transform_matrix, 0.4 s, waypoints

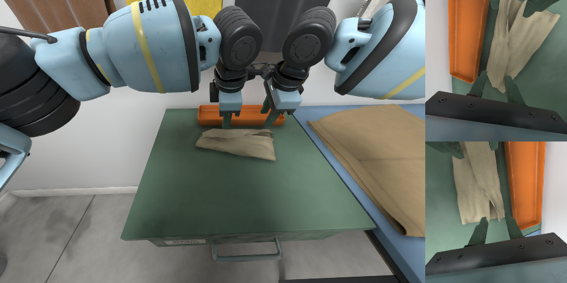R 596 -163 904, 28 1 -96, 96 3 28, 38. L 590 -40 906, 29 -1 -96, -96 -1 -29, 40. Base. Head 0 45. Camera 242 0 1152, 71 0 -71, 0 -100 0
right matrix: -0.030 0.958 0.285 0.596 1.000 0.030 0.007 -0.163 -0.002 0.285 -0.959 0.904; gripper: 0.038
left matrix: 0.004 -0.956 0.294 0.590 -1.000 -0.008 -0.011 -0.040 0.013 -0.294 -0.956 0.906; gripper: 0.040
base: 0.000 0.000 0.000
head: -0.002 0.785

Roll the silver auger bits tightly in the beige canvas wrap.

right matrix: -0.029 0.959 0.281 0.604 1.000 0.028 0.005 -0.175 -0.003 0.281 -0.960 0.893; gripper: 0.036
left matrix: 0.004 -0.930 0.367 0.578 -1.000 -0.008 -0.010 -0.017 0.012 -0.367 -0.930 0.897; gripper: 0.036
base: -0.001 0.000 0.000
head: -0.003 0.783
